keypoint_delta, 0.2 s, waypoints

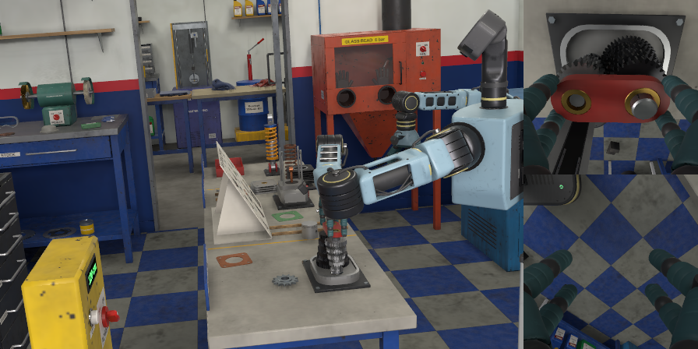R 435 513 2028, 0 100 0, -78 0 63, 66, tips 19 -41 131, 19 41 131, -19 42 131, -19 -41 131. L 158 571 1682, 0 100 0, -10 0 99, 88, tips 18 52 131, 19 -53 132, -19 -52 132, -19 52 132. Base. Camera 1517, -2 24 97, 100 7 0

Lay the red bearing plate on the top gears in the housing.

R500500500504500497497500503t500499500i500501500r500499500 L500504500502499485499499514t499487501i502522501m502520501r502479501 B500500500
